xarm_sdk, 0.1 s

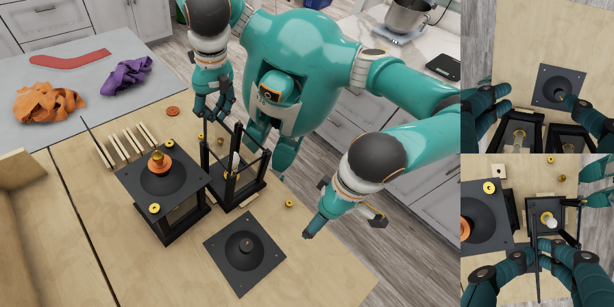R 478 -31 358, -8 3 -100, -94 34 8, 0, tips 0 -9 144, 12 6 146, -12 6 146. L 537 280 267, 0 0 -100, 98 -20 0, 64, tips 0 42 146, 12 -40 147, -12 -40 147. Base. Camera 827 197 770, -53 -27 -80, -53 85 7
right.set_servo_cartesian([478.1, -30.6, 358.3, 175.3, 0.3, -109.7])
right.set_gripper_position(0)
right.move_thumb(0.0, -9.2, 144.4)
right.move_index(11.5, 6.0, 146.3)
right.move_middle(-11.5, 5.9, 146.5)
left.set_servo_cartesian([536.6, 280.3, 267.1, 179.9, -0.1, 78.2])
left.set_gripper_position(434)
left.move_thumb(0.0, 41.7, 145.7)
left.move_index(11.5, -39.8, 146.8)
left.move_middle(-11.5, -39.8, 146.8)
base.move(0.0, 0.0, 0.0)

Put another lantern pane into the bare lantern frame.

right.set_servo_cartesian([478.1, -30.6, 333.3, 175.3, 0.3, -109.7])
right.move_thumb(0.0, 9.6, 134.3)
right.move_index(11.5, -8.7, 139.0)
right.move_middle(-11.5, -9.2, 138.9)
left.set_gripper_position(435)
left.move_thumb(0.0, 41.4, 145.7)
left.move_index(11.5, -40.0, 146.9)
left.move_middle(-11.5, -40.0, 146.9)
